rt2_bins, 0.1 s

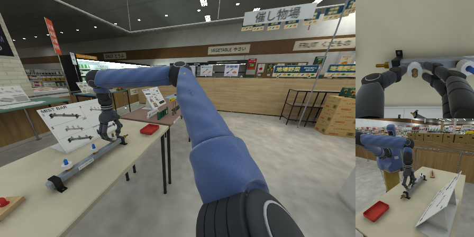R 830 -410 88, 1 0 -100, -15 99 0, 37, tips 0 -31 177, 15 29 178, -15 29 178. Camera 108 -83 466, 52 -78 -35, -83 -56 0

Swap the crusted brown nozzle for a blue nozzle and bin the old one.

0 128 128 127 128 128 90 192 128 128 128 128 128 128 128 128 128
